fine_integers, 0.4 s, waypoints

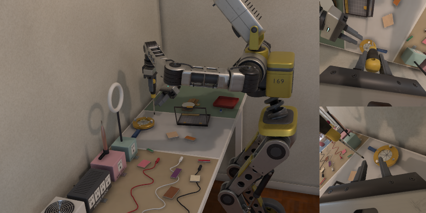R 543 -13 116, 44 76 -48, 78 -59 -23, 34. L 530 73 244, 8 -8 -99, -1 100 -8, 33. Base. Camera -142 1696 949, 33 -84 -42, -94 -33 -8
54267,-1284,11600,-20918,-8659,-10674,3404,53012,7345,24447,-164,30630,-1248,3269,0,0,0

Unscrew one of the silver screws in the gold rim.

54977,236,8904,-20592,-11643,-11837,3404,52994,7813,23845,3837,31159,43,0,-28,-2,3
